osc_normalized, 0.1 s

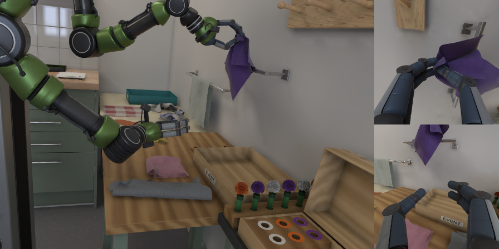R 408 -52 195, 91 39 12, 37 -91 17, 44, tips 0 -31 145, 12 30 147, -12 30 147. L 613 67 479, 100 2 -4, -4 0 -100, 0, tips 0 5 143, 12 -7 145, -12 -7 145. Camera 199 -919 455, 25 93 -28, 97 -23 10

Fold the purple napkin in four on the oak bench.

[0.000, 0.000, 0.000, 0.000, 0.000, 0.000, 0.30, 0.000, 0.000, 0.000, 0.000, 0.000, 0.000, 0.000, 0.000, 0.000, -0.050, 0.036, 0.000, -0.002, 0.001, -0.030, 0.99, 0.000, 0.000, 0.000, 0.000, 0.000, 0.000, 0.000, 0.000, 0.000]
